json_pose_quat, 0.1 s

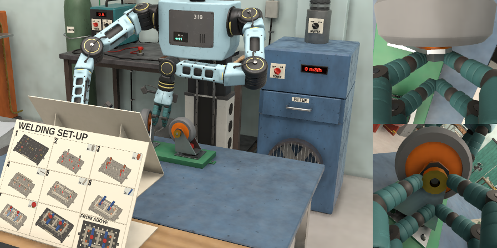R 417 -107 892, -23 97 -2, 71 19 68, 21, tips 19 -19 131, 19 19 131, -19 6 127, -19 -7 127. L 377 -11 906, 4 -17 -99, -97 -25 0, 13, tips 19 15 130, 19 -14 130, -19 -4 130, -19 7 130. Base. Camera 1913 783 1495, -86 -38 -33, -41 91 1
{"right": {"position": [0.417, -0.107, 0.892], "rotation": [0.351, -0.207, -0.685, -0.604], "gripper": 0.021, "thumb": [0.019, -0.019, 0.131], "index": [0.019, 0.019, 0.131], "middle": [-0.019, 0.006, 0.127], "ring": [-0.019, -0.007, 0.127]}, "left": {"position": [0.377, -0.011, 0.906], "rotation": [0.054, 0.789, -0.609, 0.068], "gripper": 0.013, "thumb": [0.019, 0.015, 0.130], "index": [0.019, -0.014, 0.130], "middle": [-0.019, -0.004, 0.130], "ring": [-0.019, 0.007, 0.130]}, "base": [0.000, 0.000, 0.000]}

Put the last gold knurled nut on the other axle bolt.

{"right": {"position": [0.406, -0.109, 0.888], "rotation": [0.526, -0.408, -0.597, -0.447], "gripper": 0.006, "thumb": [0.019, -0.008, 0.128], "index": [0.021, 0.001, 0.124], "middle": [-0.019, 0.003, 0.125], "ring": [-0.019, -0.002, 0.125]}, "left": {"position": [0.377, -0.012, 0.906], "rotation": [0.053, 0.789, -0.609, 0.068], "gripper": 0.000, "thumb": [0.019, 0.002, 0.124], "index": [0.021, 0.008, 0.119], "middle": [-0.019, 0.015, 0.118], "ring": [-0.019, -0.013, 0.119]}}
